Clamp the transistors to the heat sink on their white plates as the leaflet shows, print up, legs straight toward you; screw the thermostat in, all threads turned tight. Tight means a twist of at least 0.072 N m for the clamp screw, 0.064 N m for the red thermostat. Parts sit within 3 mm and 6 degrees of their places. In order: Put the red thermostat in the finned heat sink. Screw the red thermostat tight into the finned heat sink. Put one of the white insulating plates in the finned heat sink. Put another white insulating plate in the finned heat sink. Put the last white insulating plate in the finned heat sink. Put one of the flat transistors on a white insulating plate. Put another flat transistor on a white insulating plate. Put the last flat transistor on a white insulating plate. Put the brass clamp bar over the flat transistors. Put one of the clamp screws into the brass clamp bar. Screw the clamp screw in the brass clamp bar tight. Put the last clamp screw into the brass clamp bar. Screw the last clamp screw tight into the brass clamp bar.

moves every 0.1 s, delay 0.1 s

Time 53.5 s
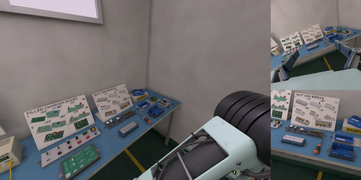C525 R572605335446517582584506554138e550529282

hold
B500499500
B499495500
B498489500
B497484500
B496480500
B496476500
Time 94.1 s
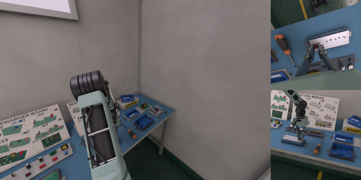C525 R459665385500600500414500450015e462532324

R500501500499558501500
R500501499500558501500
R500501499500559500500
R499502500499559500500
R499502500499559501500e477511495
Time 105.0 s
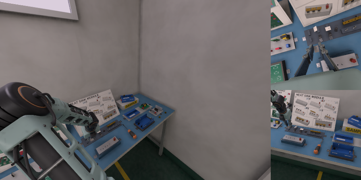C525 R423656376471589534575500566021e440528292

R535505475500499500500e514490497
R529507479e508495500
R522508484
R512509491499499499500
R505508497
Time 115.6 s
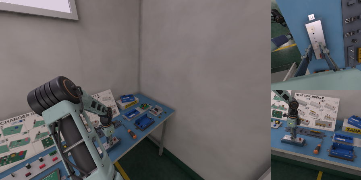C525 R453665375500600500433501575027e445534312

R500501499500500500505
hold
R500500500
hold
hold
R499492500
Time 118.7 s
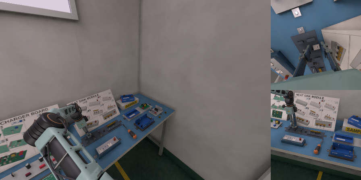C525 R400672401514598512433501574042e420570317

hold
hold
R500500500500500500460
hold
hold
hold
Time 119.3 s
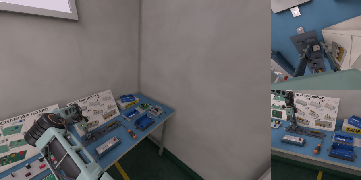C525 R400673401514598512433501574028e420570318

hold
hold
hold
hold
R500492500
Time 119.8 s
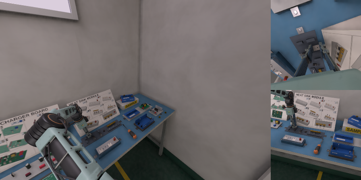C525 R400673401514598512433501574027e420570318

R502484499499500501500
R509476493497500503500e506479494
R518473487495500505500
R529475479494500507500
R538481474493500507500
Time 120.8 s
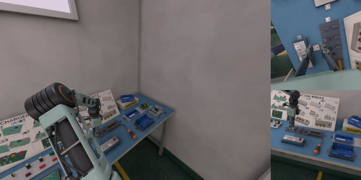C525 R433657378487598489433500574027e443536315

R537503475491500508500e525489510
R530506479492500507500e518496512
R523508484493500507500e515500513
R514508490495500505500
R506507496497499502500
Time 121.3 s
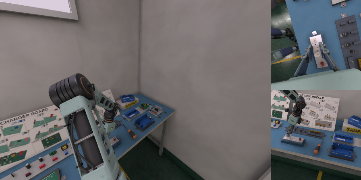C525 R445659369475594478433500575027e453533320

R502505499
hold
hold
hold
R500501500
hold
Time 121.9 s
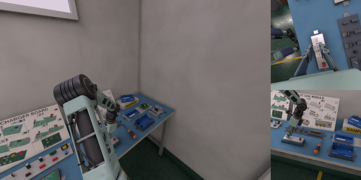C525 R446661369475594477433501574027e453535322

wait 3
R500501500
R500503500
R500503500
R500502500
R500502500
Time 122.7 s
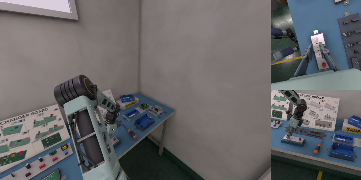C525 R446662369475594477433501574027e453535322

hold
hold
hold
R500502500
R500505500
R500506500
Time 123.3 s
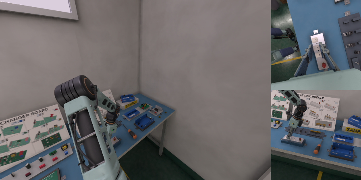C525 R446663369475594477433501574027e453536323

R500505500
hold
R500501500500501500510
R500501500500501501505
hold
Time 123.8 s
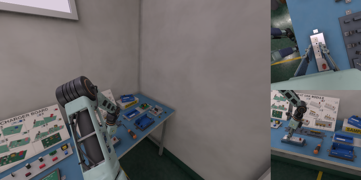C525 R446665369474594477433500574032e453537324

hold
hold
hold
R500493501
R498486502500503500500
R489484509499514500500
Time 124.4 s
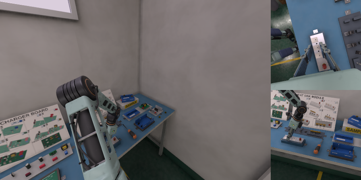C525 R446663369474594477434500575032e454535322

R477486517499526501497
R468491525499535502500
R463495530499540503500
R461500532500544504500
R462504532501546503500
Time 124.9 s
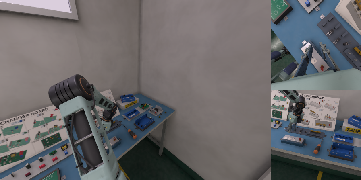C525 R431658381463593494486501599029e449535319

R465507529501546503500e477506485
R469510525502544503500e474508484
R478513519502540502500e476509485
R485515513502534502500e479510486
R492513507502523501500
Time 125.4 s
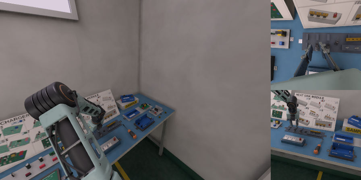C525 R415663395467591526562500578029e437540312

R498509503502512500500
R501505501501505500500
hold
R500501500
hold
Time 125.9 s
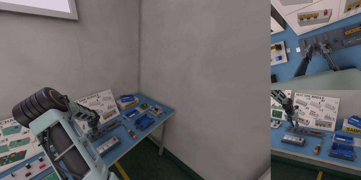C525 R414666396472590532574499567029e434541310

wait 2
R500504499
R500508499
R500510499
R500508500
R500505500
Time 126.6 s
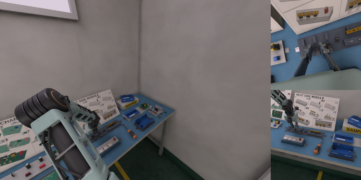C525 R414670396472590532574499567029e434543312

hold
hold
R500500500500500500471
hold
hold
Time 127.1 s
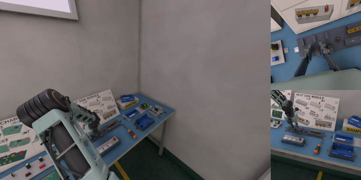C525 R414670396472590532574499567023e434543312

hold
hold
hold
hold
hold
R500493500
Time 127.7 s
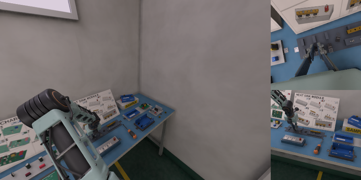C525 R414670396472590532574499567015e434543312

R501485499
R506477492
R512473485
R521476475
R527482467
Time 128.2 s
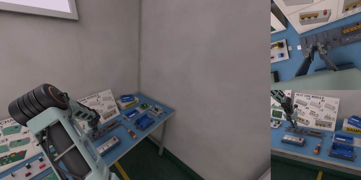C525 R417660391471590533574499567015e440533305

R531489462e525473481
R532495461e524477483
R529500464e522482487
R527504468e518487490
R522507474
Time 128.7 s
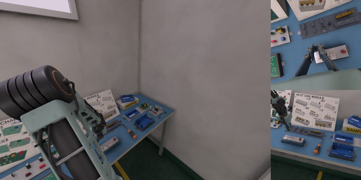C525 R433656371471590533574499567015e453521296

R516510480
R509510489
R504508496
R501505499
R500502500500501500500
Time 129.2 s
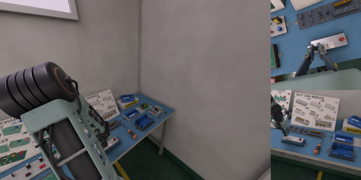C525 R440660364472590532574499567015e453521296

R500501500
hold
hold
hold
R500501500
R500502500
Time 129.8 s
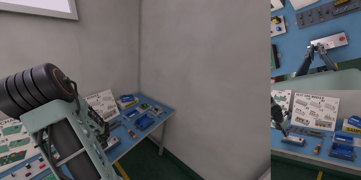C525 R439660364472590533575499566015e452522296

R500503500
R500503500
R499502500
R500502500
R500501500
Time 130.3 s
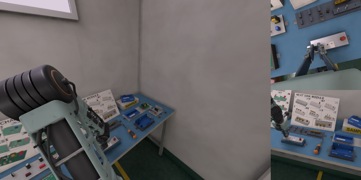C525 R439662364472590533575499566015e450523297

hold
hold
R500502500
R500505500
R500506500
R500504500
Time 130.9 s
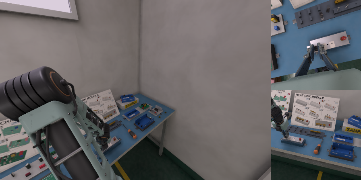C525 R439664364472590533575499566015e448524298

R500502500
R500502500500500500510
R500501500500500500505
hold
hold
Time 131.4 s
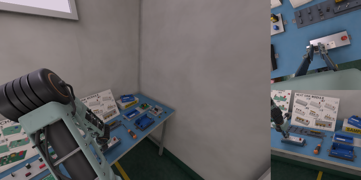C525 R439664364472590533575499566020e448525299

hold
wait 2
R500493500
R499486503
R495484515
R489487528500499500510
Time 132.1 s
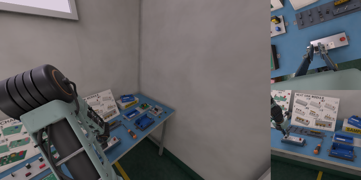C525 R438659368471590533575499566020e452522298

R485492539
R483495545e484516518
R482499548e478522521
R482503547
R483507544
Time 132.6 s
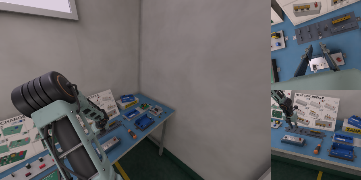C525 R430658390472591532574500567030e444531308

R485511539501500501500
R489513528
R492515520
R496513510
R499509504
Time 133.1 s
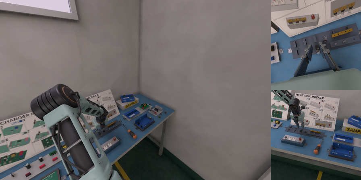C525 R424666404472590532574500567030e439542318

R500504500
hold
R500501500500499500500
hold
hold
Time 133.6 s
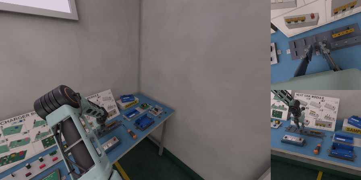C525 R424667405471590532574500568030e439543319

hold
R500504500
R500508500
R500509500
R500507500
R500504500
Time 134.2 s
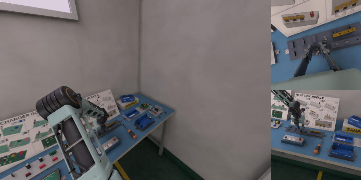C525 R424670405471590532574500568030e439545320

R500502500
hold
hold
R501500500500500500470
hold
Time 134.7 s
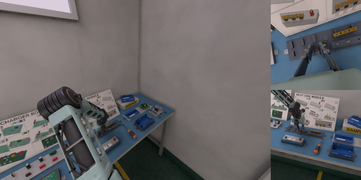C525 R424671405471590532574500568027e439545321

R500500500
hold
hold
hold
hold
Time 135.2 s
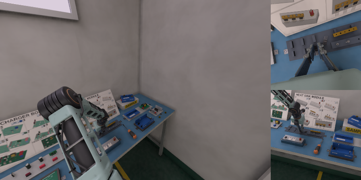C525 R424671404471590532574500568015e439545321

hold
R500493500
R501485499
R505477492
R509474483
R517476472e512473476
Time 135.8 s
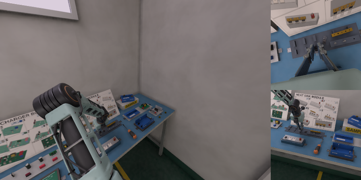C525 R427662401471590532574500568015e442538315

R523482463
R525489459
R526494458
R525500460
R522504463
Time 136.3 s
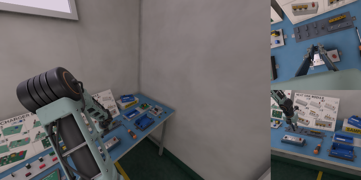C525 R440656380470590533574500568015e454523303

R518507471
R513509479499501499500
R508510488
R503508495500500500500
R501506499
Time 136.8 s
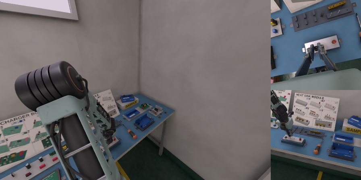C525 R446660370471590533574500567015e456522302

hold
R500501500
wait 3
R500501500
R500502499
R500502499
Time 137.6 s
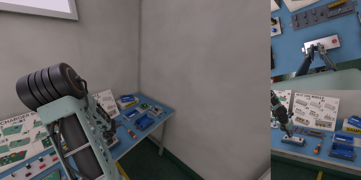C525 R446661369471590533574500567015e455523303

R500502500
R500502500
R500502500
hold
R500501500
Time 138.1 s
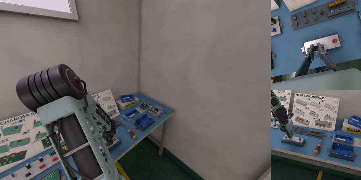C525 R446662369471590533574500567015e454523303

hold
hold
R500502500
R500504500
R500505500
R500505500
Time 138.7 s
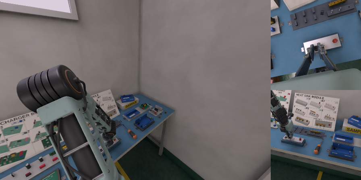C525 R446664369471590533574500567015e452524304

hold
R500502500500500500510
R500501500500500499505
hold
hold
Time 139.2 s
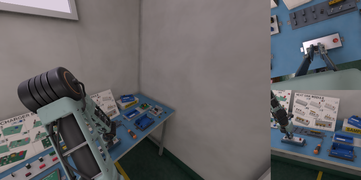C525 R446665369472590533574499567020e451525305

hold
hold
R500496500
R500492500500499500500
R499489503499494500500
R497488508498487499500
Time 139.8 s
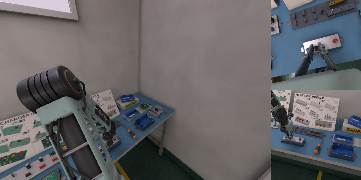C525 R446662369471590532573499569020e454523304

R494490515498479497500e501504509
R491492521498472496504e492512516
R489495526497467495500e488519524
R490497529498464495500e487524529
R490499530499461494500
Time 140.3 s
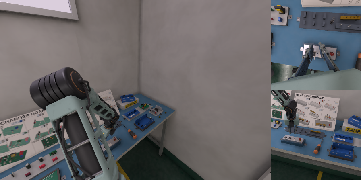C525 R441658380467594511532500595024e451530314

R489499530500458493500
R488500530501456493500
R489501530503456493500
R489503531504455494500
R489504531505455495500
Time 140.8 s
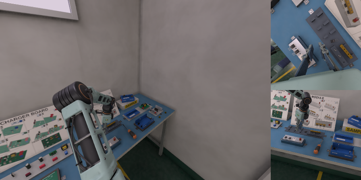C525 R436658397481597489451501587024e446547330

R489505530506456495500
R489505529507457496500
R490507527507458498500e496523511
R492508523507461499500
R493510519507464499500
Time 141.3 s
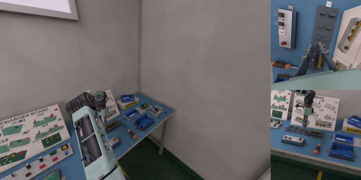C525 R431661412498599490403501523024e445561338

R494510515507467500500
R497510510506472501500
R498510505505477501500
R499507502503487501500
R499504500501496500500
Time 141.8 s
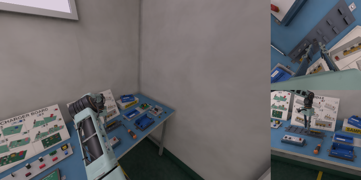C525 R428667418501600499405501470024e445562339

R500502500
hold
hold
R500501500
hold
hold
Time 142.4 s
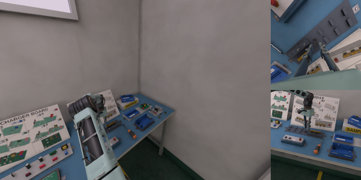C525 R428668418501600500405501469024e445563339

hold
R500501500
R500503500
R500507500
R500511500
R500513500
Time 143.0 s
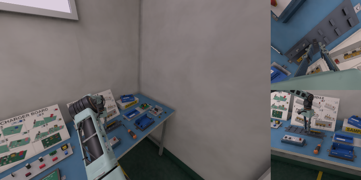C525 R428671418501600500405501469024e445564340

R500511500
R500507500
R500503500
hold
R500500500500500500476
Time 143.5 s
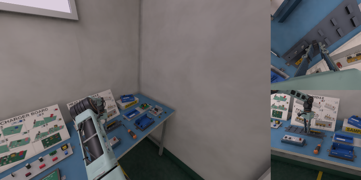C525 R428674418501600500405501469024e444566341

hold
hold
hold
hold
hold
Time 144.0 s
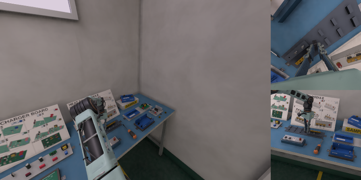C525 R428674418501600500405501469015e444566341

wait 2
R500496500
R500490500500501500500
R501484498500508500500
R503481495500517500500
R506479488500526501500
